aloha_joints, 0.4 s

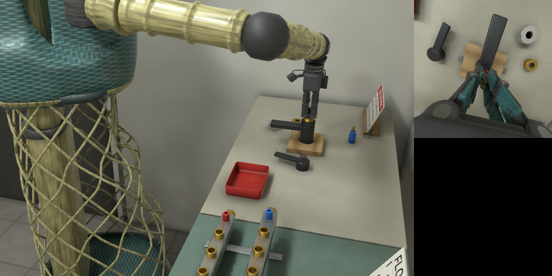R joints 88 39 73 96 86 72 -97, 766 -154 134, 0 0 -100, 41 91 0, 14. Torso joints 844. Base. Camera 203 -1614 842, 12 87 -47, 99 -14 0
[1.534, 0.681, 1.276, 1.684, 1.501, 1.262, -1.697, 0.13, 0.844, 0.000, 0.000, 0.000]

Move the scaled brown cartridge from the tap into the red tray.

[1.543, 0.685, 1.278, 1.691, 1.507, 1.268, -1.696, 0.00, 0.844, 0.000, 0.000, 0.000]
